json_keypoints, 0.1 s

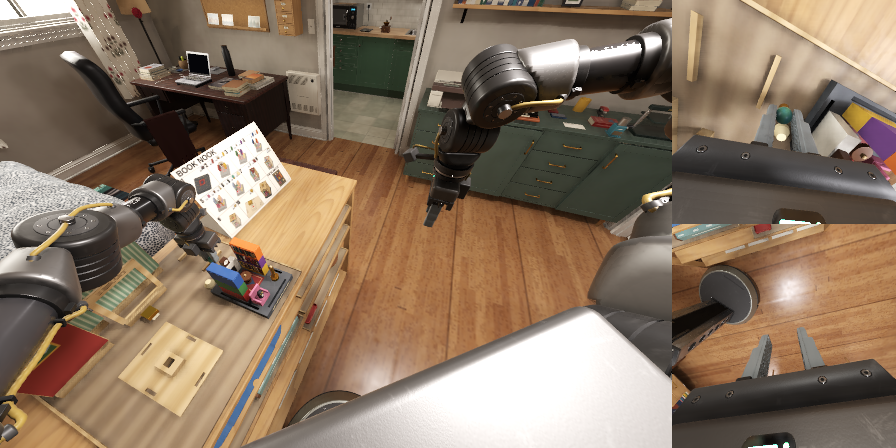R 421 -361 320, 0 0 -100, 76 -65 0, 37. L 664 234 72, 0 0 -100, -47 -88 0, 22. Base. Head -18 48. Camera 126 -26 718, 63 -21 -74, -31 -95 0
{"right": {"points": [420.7, -360.9, 440.2, 399.6, -342.3, 320.2, 442.6, -378.9, 320.3]}, "left": {"points": [663.2, 234.1, 191.9, 653.9, 215.9, 71.8, 673.4, 252.6, 71.9]}, "base": [0.0, 0.0, 0.000], "head": [-0.319, 0.839]}

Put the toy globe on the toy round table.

{"right": {"points": [419.9, -360.0, 440.6, 398.9, -341.5, 320.6, 441.9, -378.1, 320.7]}, "left": {"points": [646.1, 216.7, 248.9, 643.9, 207.0, 128.9, 648.8, 226.9, 129.0]}, "head": [-0.318, 0.838]}
